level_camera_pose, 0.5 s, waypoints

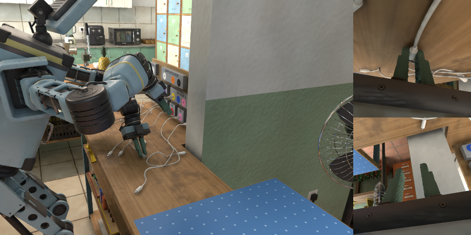R -25 333 980, 51 82 26, -44 0 90, 28. L -127 552 1050, 33 82 -46, 81 0 59, 12. Base. Camera 568, 1 35 94, 100 -3 0
R494583495551582526456500590028 L468638513533582454581500559012 B500500500

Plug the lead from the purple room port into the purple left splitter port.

L457617553550582470552500585000
